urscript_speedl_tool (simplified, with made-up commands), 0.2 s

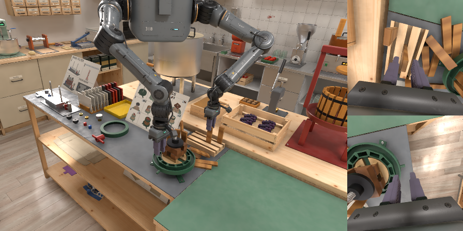R -29 636 875, -1 100 0, -63 -1 -77, 24. L 247 675 1177, 0 100 0, -60 0 -80, 30. Base. Camera 817, 3 46 89, 100 -5 0

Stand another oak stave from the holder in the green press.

right: speedl(in_tool([0.000, 0.000, 0.000, 0.02, 0.01, 0.01]), a=5)
right: rq_move(190)
left: speedl(in_tool([-0.001, 0.001, 0.030, 0.00, 0.00, 0.00]), a=5)
left: rq_move(174)
set_base([0.000, 0.000, 0.00])
